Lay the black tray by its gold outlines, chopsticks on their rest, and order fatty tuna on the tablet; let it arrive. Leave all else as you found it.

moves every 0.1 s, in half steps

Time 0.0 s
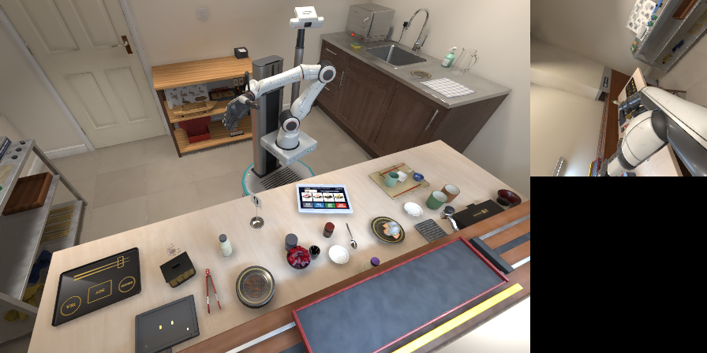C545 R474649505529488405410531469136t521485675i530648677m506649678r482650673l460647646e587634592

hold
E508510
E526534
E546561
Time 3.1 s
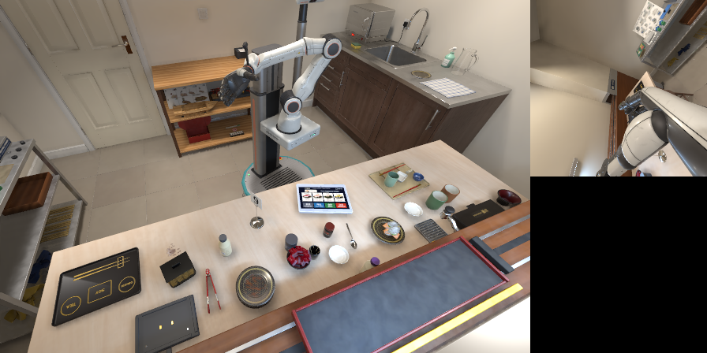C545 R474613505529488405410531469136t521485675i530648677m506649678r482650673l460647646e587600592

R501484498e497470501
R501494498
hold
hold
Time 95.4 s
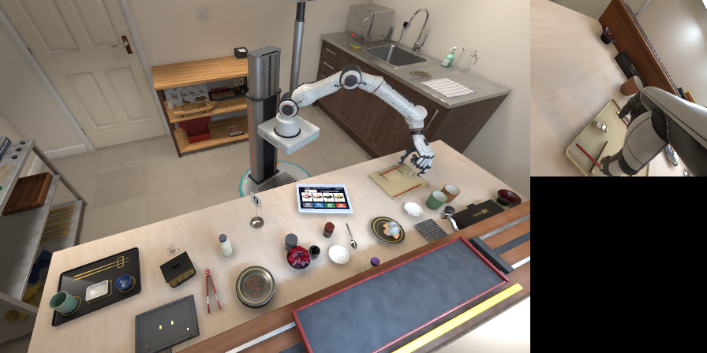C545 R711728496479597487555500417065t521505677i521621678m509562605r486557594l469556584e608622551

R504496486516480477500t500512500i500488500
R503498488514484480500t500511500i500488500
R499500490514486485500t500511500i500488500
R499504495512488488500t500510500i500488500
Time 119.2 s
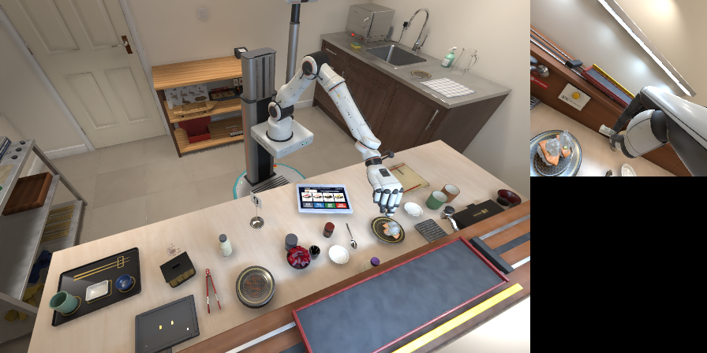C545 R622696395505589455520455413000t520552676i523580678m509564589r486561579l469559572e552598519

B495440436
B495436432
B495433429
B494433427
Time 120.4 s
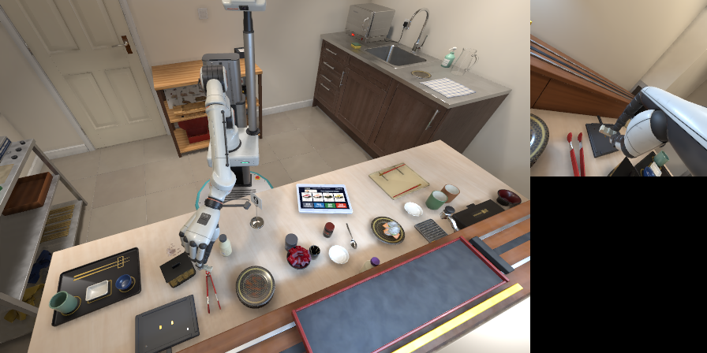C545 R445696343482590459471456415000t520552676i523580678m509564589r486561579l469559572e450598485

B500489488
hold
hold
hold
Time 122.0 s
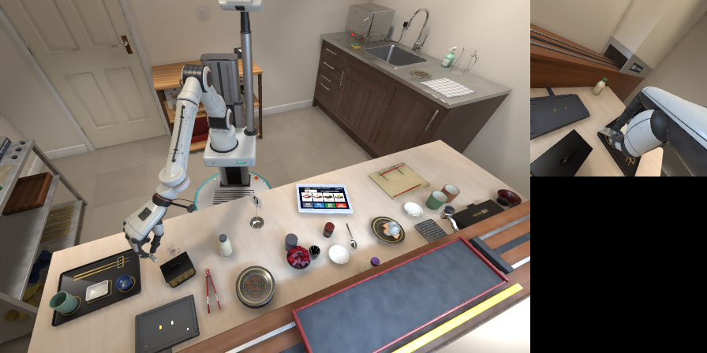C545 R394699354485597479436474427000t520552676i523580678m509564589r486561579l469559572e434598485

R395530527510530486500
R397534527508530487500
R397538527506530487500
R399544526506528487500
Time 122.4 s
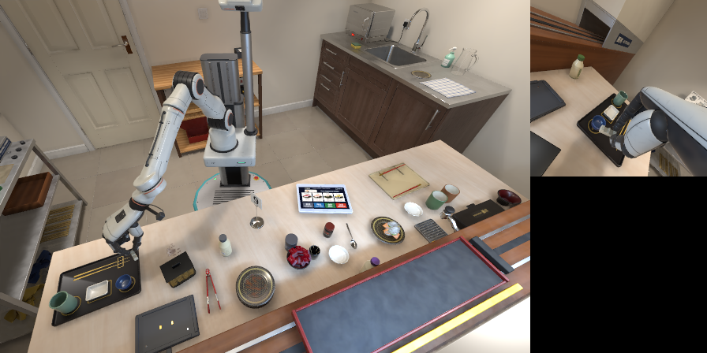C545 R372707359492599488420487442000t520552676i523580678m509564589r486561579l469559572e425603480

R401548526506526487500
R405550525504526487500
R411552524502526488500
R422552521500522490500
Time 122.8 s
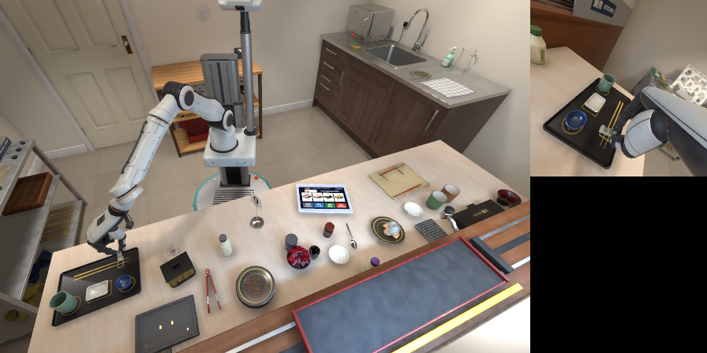C545 R351718365502600492409499458000t520552676i523580678m509564589r486561579l469559572e415612474

R454554514501518492500
R485556506501514496500
R500548502500510498500
R502534500
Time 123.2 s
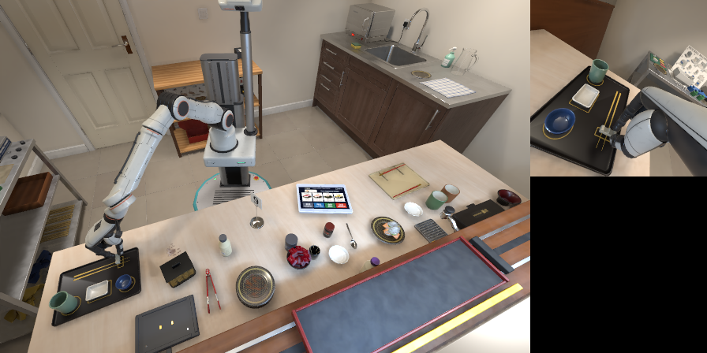C545 R345731366507599493405505469000t520552676i523580678m509564589r486561579l469559572e410619469

R500516502500502500500
hold
hold
hold
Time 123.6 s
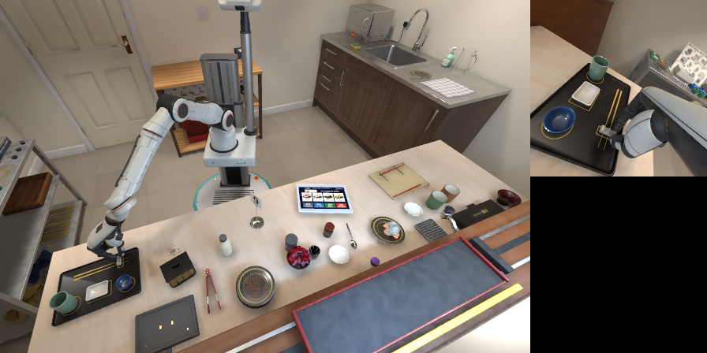C545 R345733366507599493405505469000t520552676i523580678m509564589r486561579l469559572e410620469

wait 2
R500500502
R498504502
R498506502
R498506502
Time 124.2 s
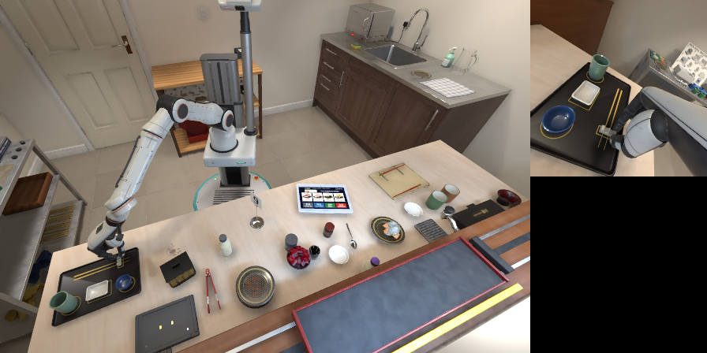C545 R345734366507599493405505469000t520552676i523580678m509564589r486561579l469559572e409621468

R500506502
R500506502
R500504502
R500502502
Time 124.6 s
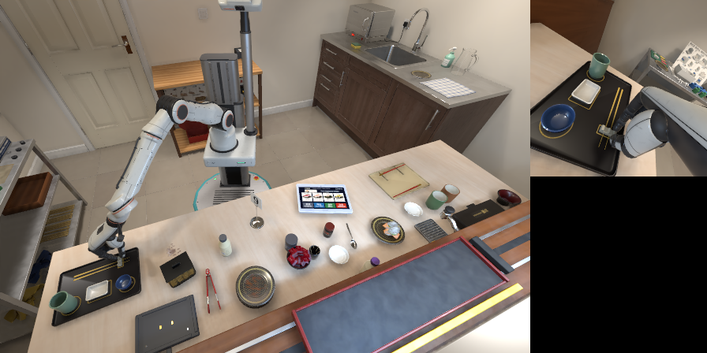C545 R345736366507599493405505469000t520552676i523580678m509564589r486561579l469559572e409621468

R502502502
R500498502
hold
hold
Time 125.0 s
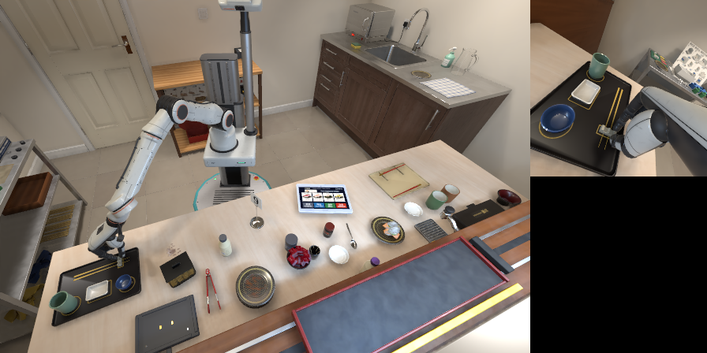C545 R345736366507599493405505469000t520552676i523580678m509564589r486561579l469559572e409621468

hold
hold
Rt502508498
Rt502507498i501494498
Rt500502499i500498499
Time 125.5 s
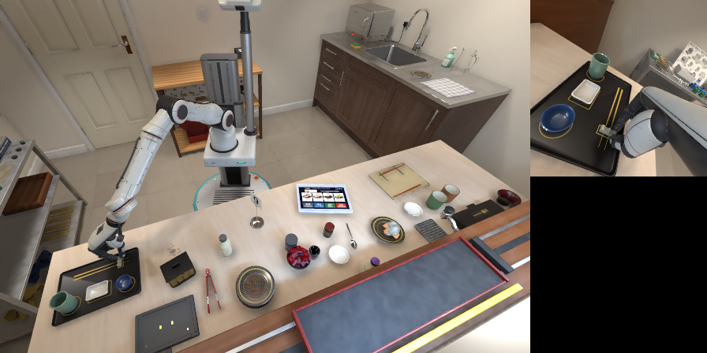C545 R345736366507599493405505469000t520552676i523580678m509564589r486561579l469559572e409621468

Rt499500500i500501500
Rt500499500i500501500
Rt500498500i500502500
Rt500498500i499503500
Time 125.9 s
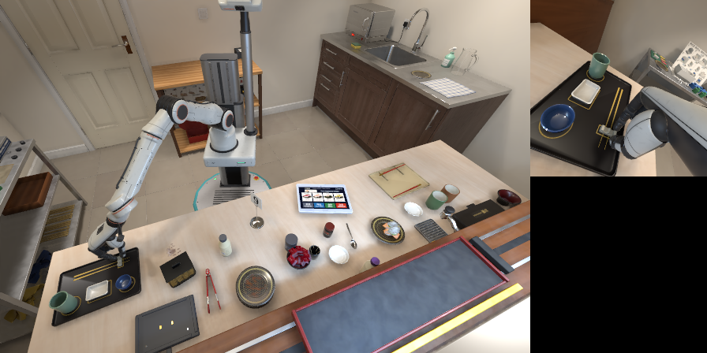C545 R345736366507599493405505469003t520549676i523582678m509564589r486561579l469559572e409621468

Rt500495500i499506500m500499502r500499501l500499501
Rt501494500i499507500m500497505r500498506l501498505
Rm500496508r500498505l501498504
Rt501498500m500499509r500498509l501498508
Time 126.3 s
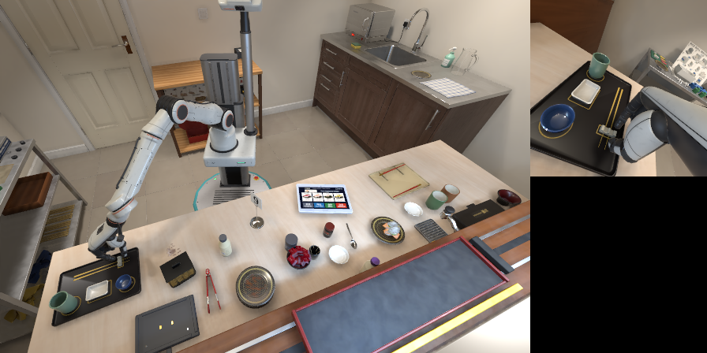C545 R345736366507599493405505469010t520543676i522589678m509560596r486559585l469557577e409621468

R502496502t501499500i500501500
R502484502m499500503r500499506l500500504
R502470502m499500503l501500503
R511466504m500500503r500500503
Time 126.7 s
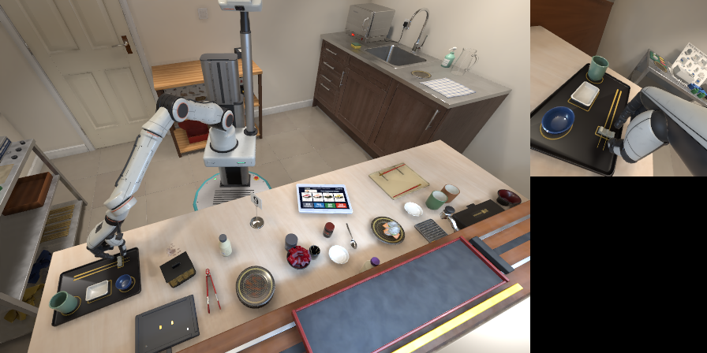C545 R345733366507599493405505469011t521543676i522590678m509561601r486557592l469556583e409620469

R522472509m500500503
R517482507m500501503l500500501
R507490505
hold
hold
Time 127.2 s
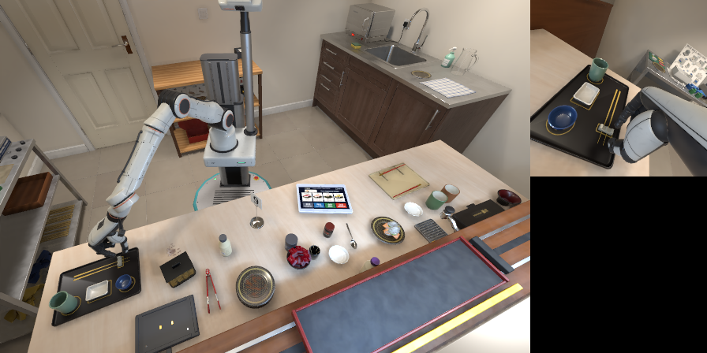C545 R348729368507599493405505469012t521543676i522590678m509562605r486557594l470556585e411617471

hold
hold
hold
R502496500
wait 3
Rt500499501i499502501
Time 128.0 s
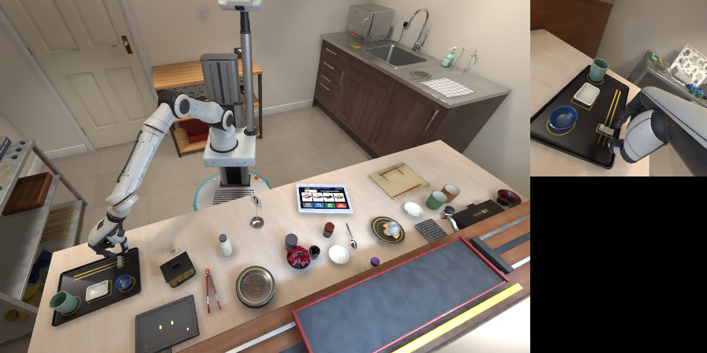C545 R348729367507599493405505469012t521543676i522590678m509562605r486557594l470556585e411617471

Rt500488503i498515503
Rt500468503i499531503
Rt501458500i499546498
R500498502t501458496i501536496
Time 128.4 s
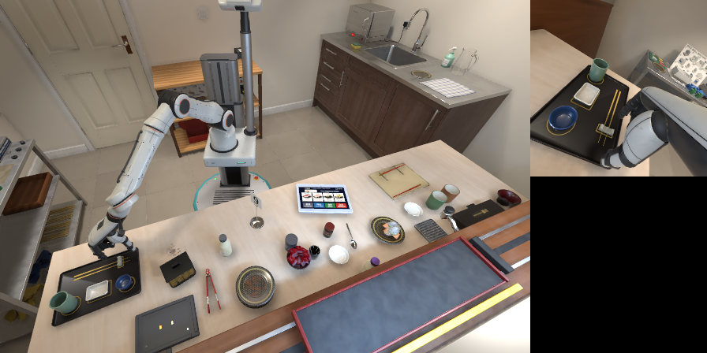C545 R348729367507599493405505469061t521511680i520625681m509562605r486557594l470556585e411617471

Rt500473495i501524495
hold
Rt500496499
hold
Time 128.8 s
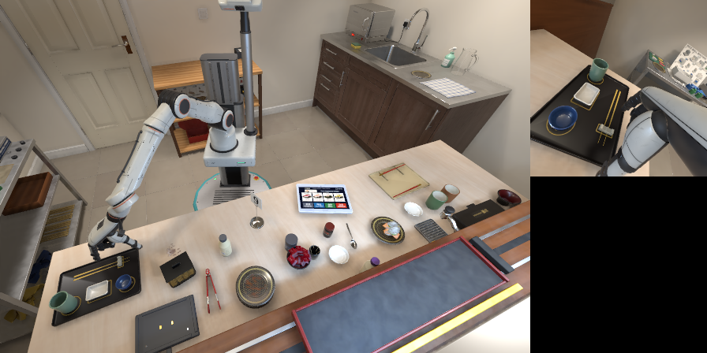C545 R348729367507599493405505469100t521484675i521648676m509562605r486557594l470556585e411617471

hold
R504476501498498502500t500508501i500490502
R512456500496494503500t500511501i500484502
R538444496493492505500t500512501i500484501
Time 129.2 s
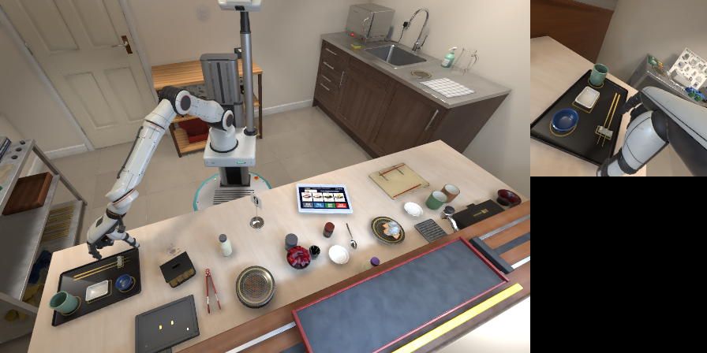C545 R350723367506599491406502467083t522494676i521634678m509562605r486557594l470556585e413614473

R564450494493490505500t500513500i500488500
R583456489493488505500t500512500i500488500
R593462487491486508500t500512500i500488500
R599468486491486508500t500512500i500488499
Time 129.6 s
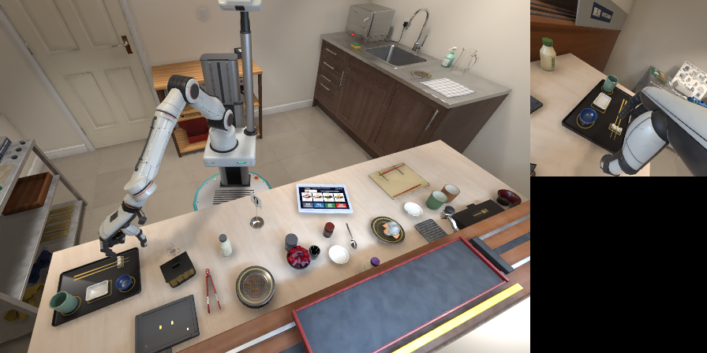C545 R365715364502599485409496459062t522508677i521620678m509562605r486557594l470556585e421605478

R601470488491486506500t500511500i500488491
R599472488489486506500t500509498i501488484
R597472486489484506500t500509493i502489482
R597470486488484504500t500510485i502490489
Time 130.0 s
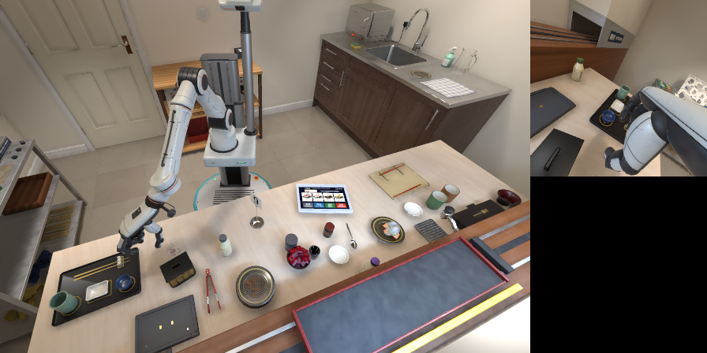C545 R387709361498597477414487450039t522522674i523602661m509562605r486557594l470556585e431599484

R597470488488484504500t501508485i502490495
R599472488488484504500t500504490i501491499
R599472486488484504500t501507493i501489500
R595472487488484504500t501510495i500495500
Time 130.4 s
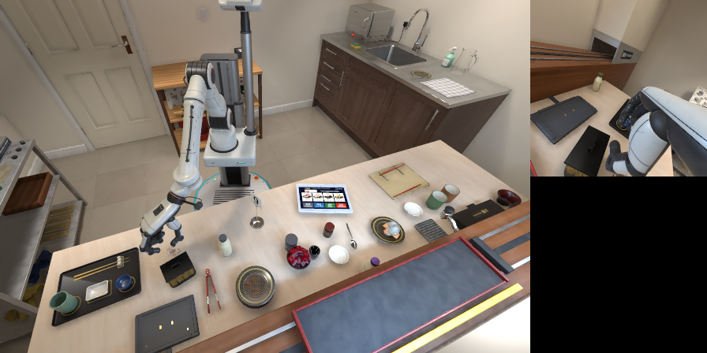C545 R411702357497594467422478441020t523534657i525588657m509562605r486557594l470556585e438596488

R595472487488484502500t502509497i501494500
R593472487488486502500t501507499
R589472488490486502500t501508500
R579476489492488501500t500506500
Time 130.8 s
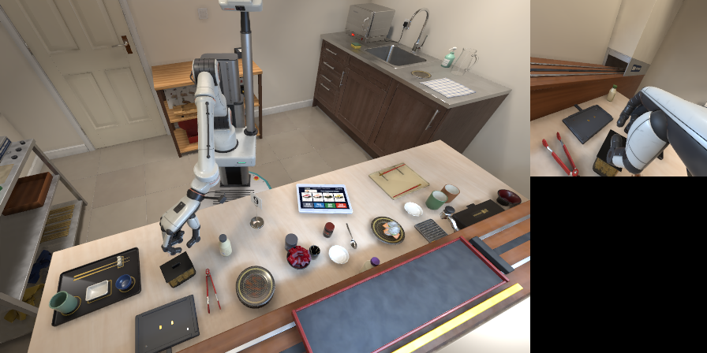C545 R431696354499592460429471436007t524545655i526584657m509562605r486557594l470556585e443594491

R571478491492490501500t501502498i501494497m500500499r500500498l501500499
R557482491494492499500t500499500i500499500m500500501r499500500l501500500
R543486493494494499500t500504500m500500501r500500501
R522492498t499502501i499501501r500500501
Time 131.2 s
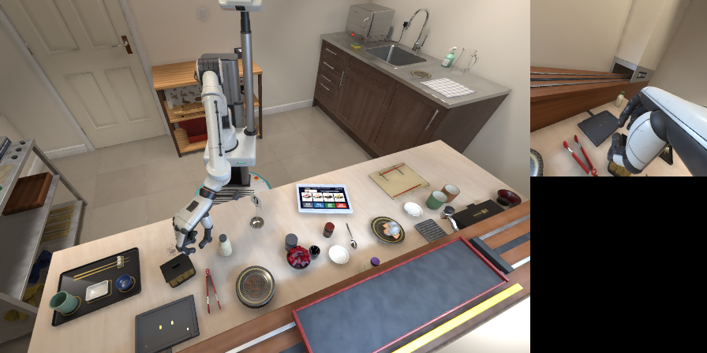C545 R443692352500590456433467434003t525548655i526583657m509562606r486557594l470556585e447594492

Rt501508497i501493496m500500497r500500498l500500498
Rt500502500i500501500m499500500r500499500l500499500
Rm500500501r500500501l500500501
Ri499504502r500500501
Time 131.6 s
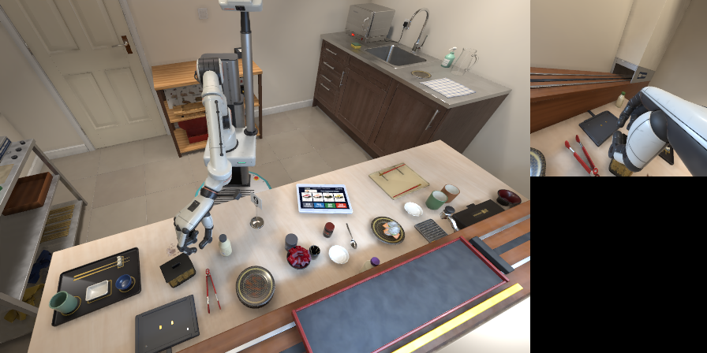C545 R443692352501590456433468434000t525551654i526583656m509562605r486557594l470555585e447594492

hold
hold
R496498503
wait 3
B500502503
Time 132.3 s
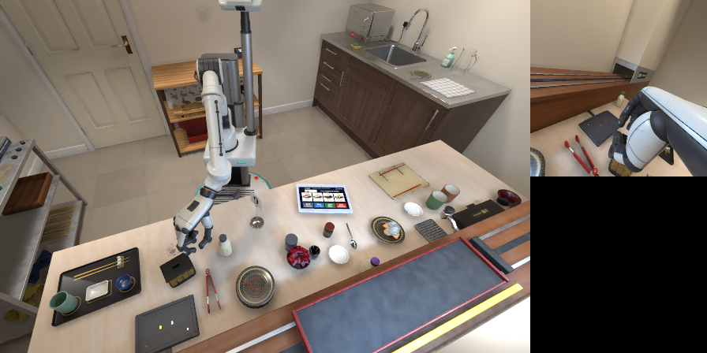C545 R443692352501590456433468434001t525550655i526583657m509562605r486557594l470556585e447594492

B500508511
B500516523
B499525535
B498532546
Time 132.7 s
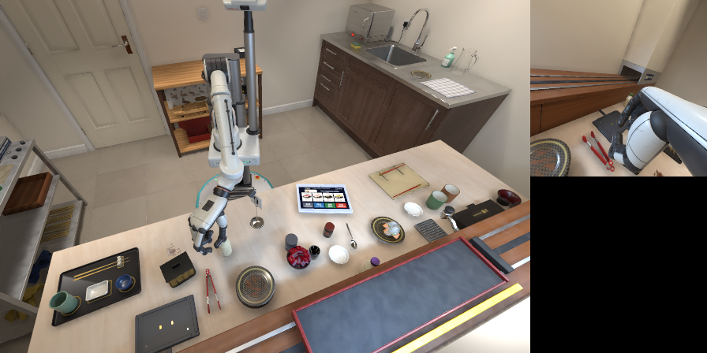C545 R456692352503590456436468430001t524550655i526583657m509562605r486557594l470556585e457594493

B498539557
B498544566
B497549572
B496551575
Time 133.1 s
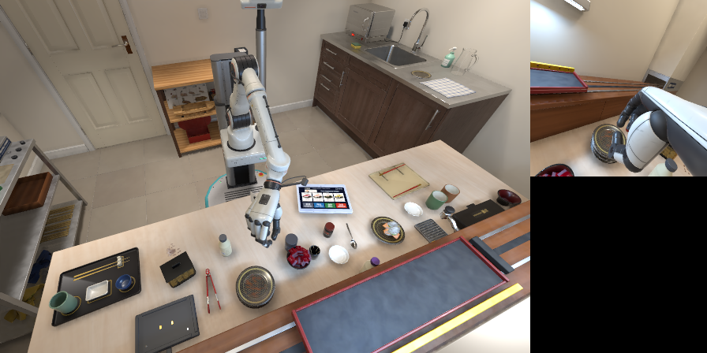C545 R508692360511590457449468420001t524550655i526583657m509562605r486557594l470556585e485594499

B496553577
B496552576
B497550574
R498498501500500500500 B497547570
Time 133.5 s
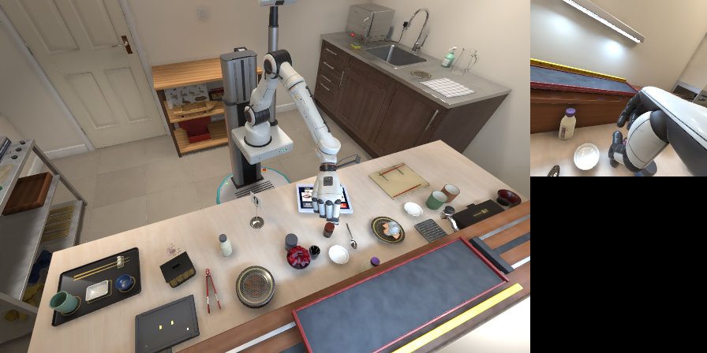C545 R572692384520590461469468411001t524550655i526583657m509562605r486557594l470556585e518594514

B497543563
B498538556
B499531546
B499523534
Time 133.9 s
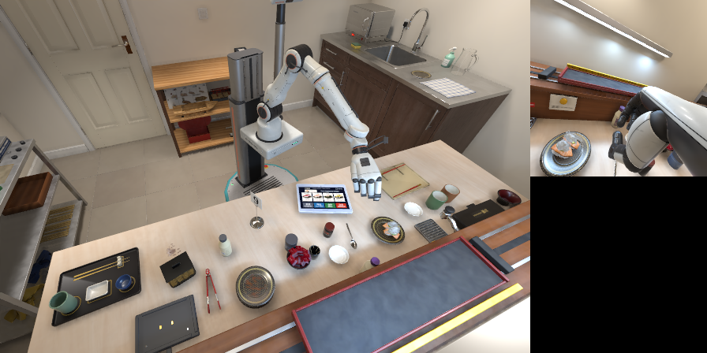C545 R618692412526590464485467407001t524550655i526583657m509562605r486557594l470556585e539594529

B499515523
B500507510
R497498498
hold
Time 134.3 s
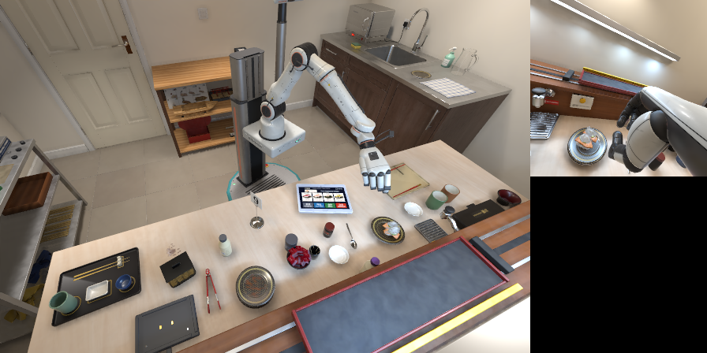C545 R631692423528590466490467406001t524550655i526583657m509562605r486557594l470556585e544594533

hold
hold
R516498516502498501500
R537496531502496504500
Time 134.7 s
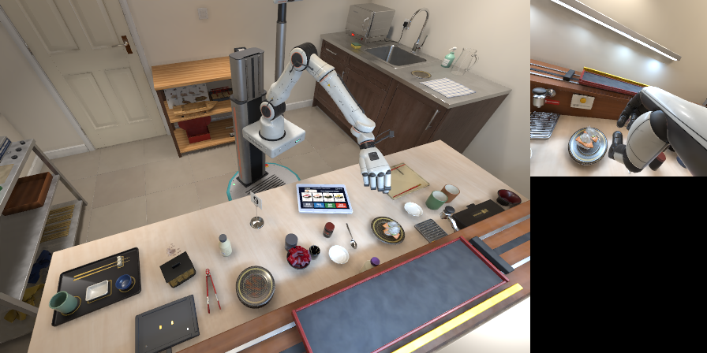C545 R632692424529590467491468406001t524550655i526583657m509562605r486557594l470556585e544594533

R556498550504492505500
R568502561506490506500
R574506572506488506500
R572510575504486505500
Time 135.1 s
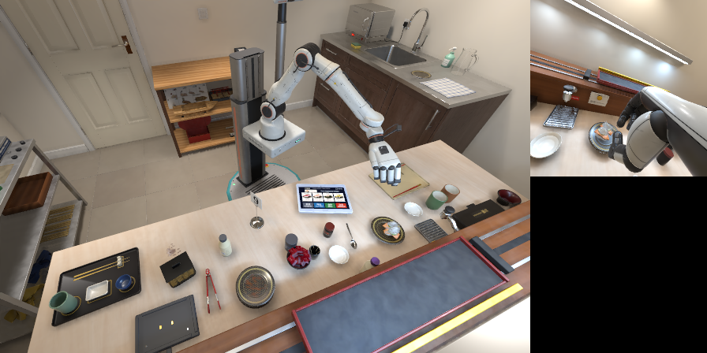C545 R646693436526592472499471404001t524550655i526583657m509562605r486557594l470556585e549595536

R571514580502484501500
R569520580501484498500
R565528583501484498500
R562530583501484498500
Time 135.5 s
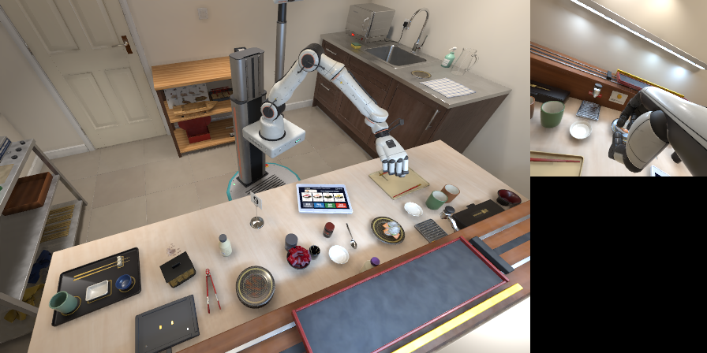C545 R661698454529593475510471405001t524550655i526583657m509562605r486557594l470556585e555597540

R556534582500484500500
R553538583500484500500
R550544583501484498500
R548548584501482498500
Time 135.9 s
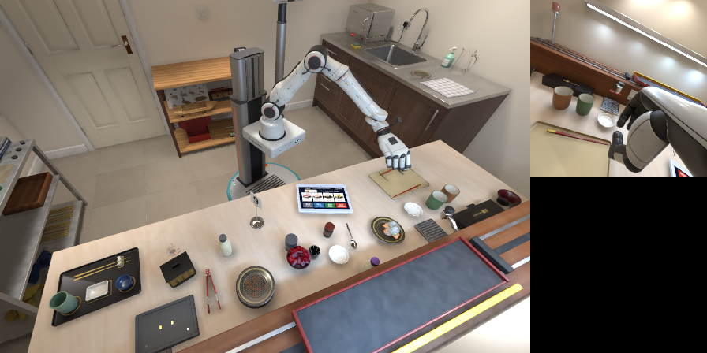C545 R674707473531593478521471407001t524550655i526583657m509562605r486557594l470556585e562600544

R543550581502484501500
R541552580504484505500
R540550577508486514500
R537544566512488523500
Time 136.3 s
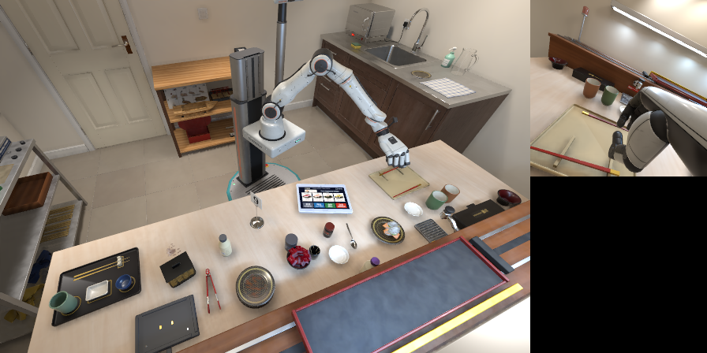C545 R684718490528595484533475409001t524550655i526583657m509562605r486557594l470556585e570605547

R533540559513490529500
R525538548512490530500
R515544530511490525500
R506550510509492520500
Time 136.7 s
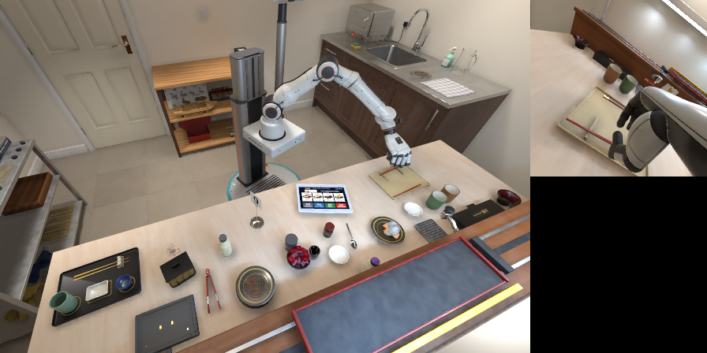C545 R689727501510599492542489410001t524550655i526583657m509562605r486557594l470556585e579614549

R500544500506496513500
R499530497503496507500
R498516499
hold
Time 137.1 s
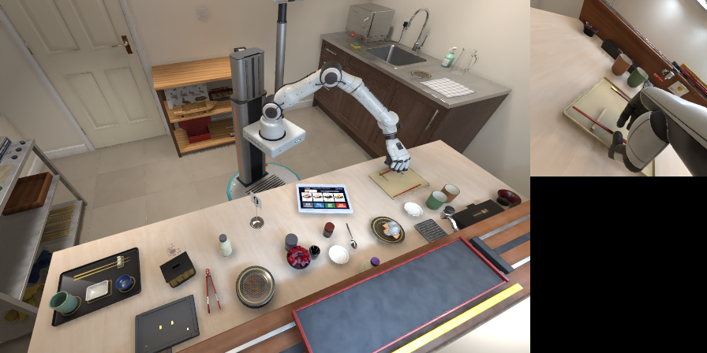C545 R689737501501600496546496411001t524550655i526583657m509562605r486557594l470556585e583619547

hold
hold
hold
R497502501
R496504502
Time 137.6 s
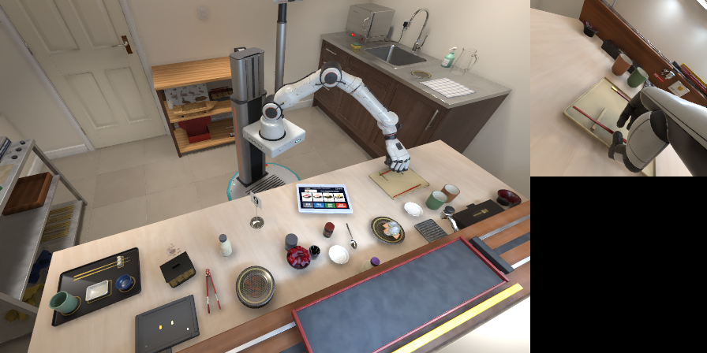C545 R689736501501600496546496411001t524550655i526583657m509562605r486557594l470556585e582619547

R496508502
R497506501
R497508501
R497506501
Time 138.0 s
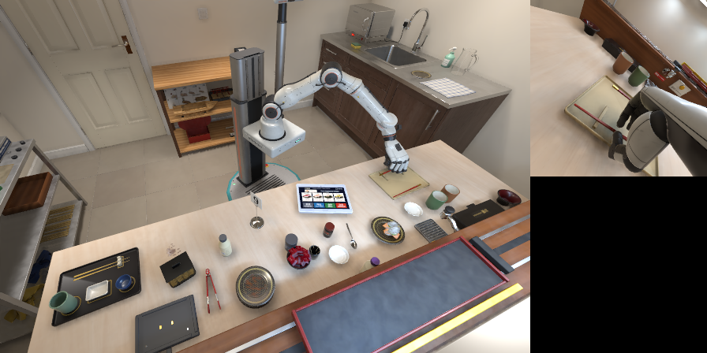C545 R689739502501600496546496411001t524550655i526583657m509562605r486557594l470556585e583620547

R497508501
R497506501
R497496501
hold
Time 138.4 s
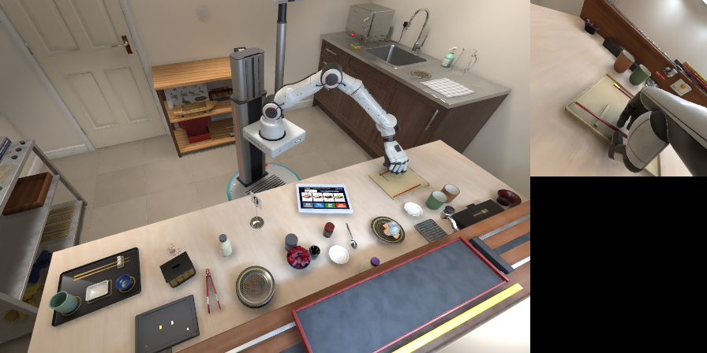C545 R688740502501600496546496411001t524550655i526583657m509562605r486557594l470556585e583620547

hold
hold
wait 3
R498500499
R497504501
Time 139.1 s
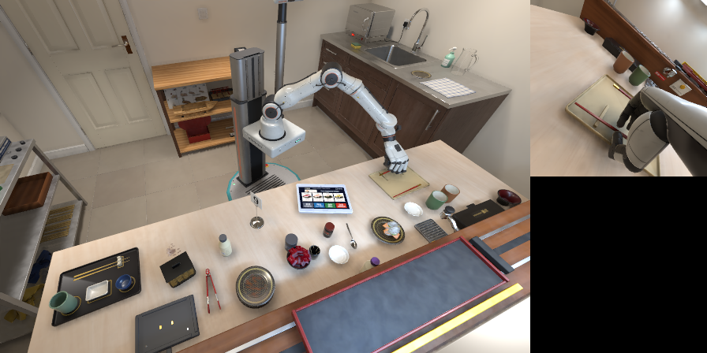C545 R688740502501600496546496411001t524550655i526583657m509562605r486557594l470556585e583620547

R497504501502500501500
hold
hold
hold
Rt500505500i501495500
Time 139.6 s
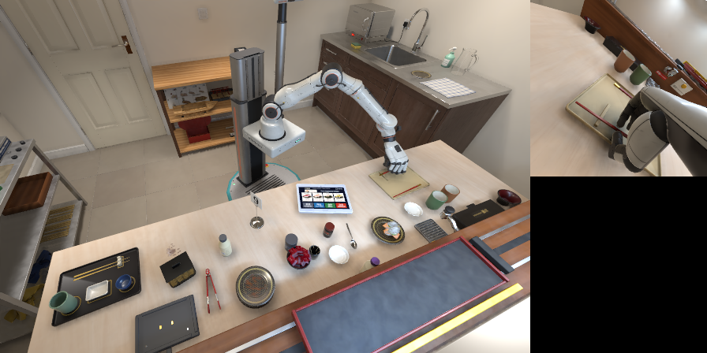C545 R688741502500600497546497411001t524550655i526583657m509562605r486557594l470556585e584620547

Rt500506500
Rt500505500i501495500
Rt500504500i500495500
Rt500500499i500498499l500500499
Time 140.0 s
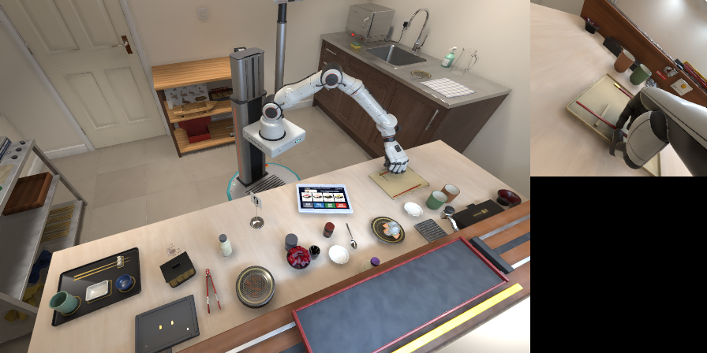C545 R688740502501600497546497411000t524555655i526578658m509562605r486557594l470556585e584620547

Rt500502497i500497497m500500497r500501497l501500497
Rt501505496i501495496m500499495r500500496l501501496
Rr500500496l501501496
Rt501505498m500500495r500500496l501501496
